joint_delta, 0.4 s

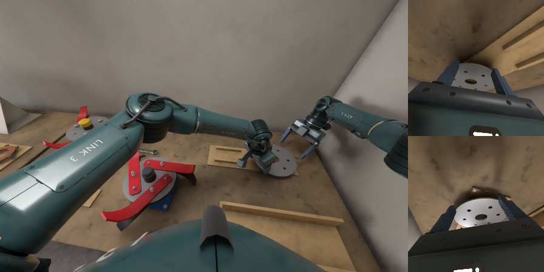R joints 79 38 -93 37 -70 87 -122, 561 -362 54, -16 30 -94, -87 -48 -1, 98. L joints 88 -15 -113 63 -88 50 19, 469 -197 54, 18 -30 -94, 88 48 1, 74. Torso joints 445. Base. Camera 112 5 528, 73 4 -69, 6 -100 0

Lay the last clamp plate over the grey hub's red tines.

R473483502471501480481500 L469490485473489483492500 B500500500
